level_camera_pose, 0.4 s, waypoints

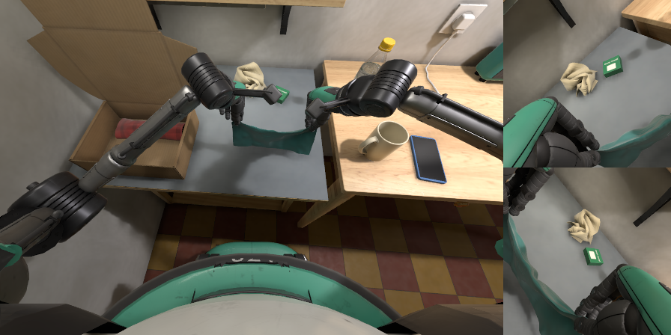R 157 397 331, 0 100 0, -30 0 95, 0, tips 16 38 125, 21 51 126, 4 54 126, -12 47 121, -28 49 110. L -37 397 354, 0 100 1, -16 1 -99, 0, tips 15 -37 125, 21 -50 126, 3 -47 125, -13 -47 122, -27 -49 109. Base. Head 0 55. Camera 543, 0 89 46, 100 0 0
R539599333500600500470500595000t500500500i500500500m500500500r500500500l500500500 L491599338500600501484501401000t500500500i500500500m500500500r500500500l500500500 B500500500 E500500

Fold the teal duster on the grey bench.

R539594333500600500470500595000t503531485i498482492m501492496r500501500 L491594339500600500486500401000t504467485i498518492m502506496
